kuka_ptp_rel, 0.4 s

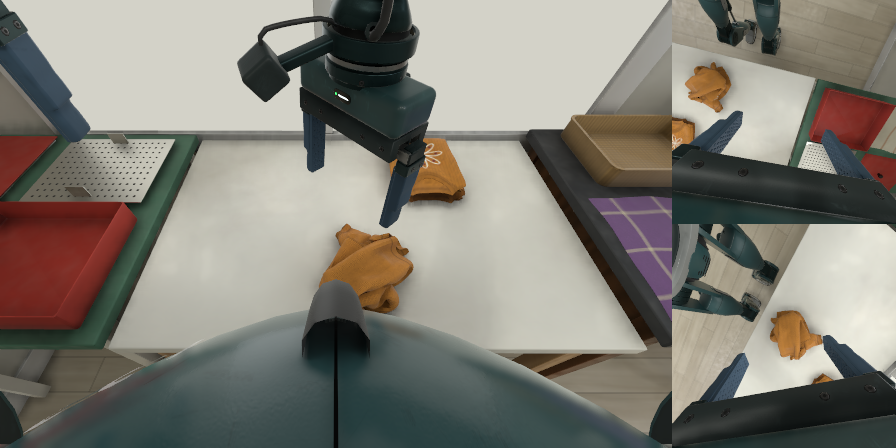R joints 116 22 -94 111 -62 84 -47, 337 -16 1104, -5 6 -100, 72 69 1, 104. L joints -6 127 34 119 -45 91 -137, 314 274 1196, 0 0 -100, 0 100 0, 110. Torso joints 412. Base. Head 0 52. Camera 104 0 1333, 61 0 -79, 0 -100 0

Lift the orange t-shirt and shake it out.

R: PTP_REL {A1 -0.98, A2 1.72, A3 -3.40, A4 4.49, A5 -2.82, A6 -6.01, A7 15.92}
R: GRIP(101.0)
